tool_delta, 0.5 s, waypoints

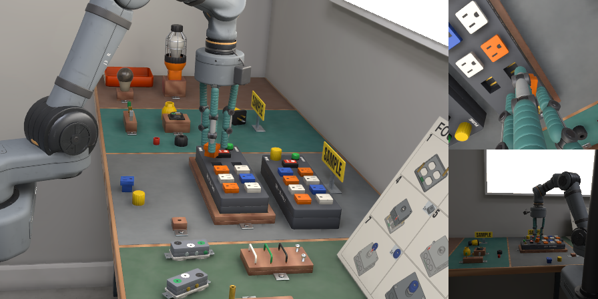R 15 510 1426, 0 100 0, -93 0 -38, 33. Base. Camera 1425, 3 34 94, 100 -7 0

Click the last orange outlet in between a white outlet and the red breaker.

R518468499500500544488 B500500500
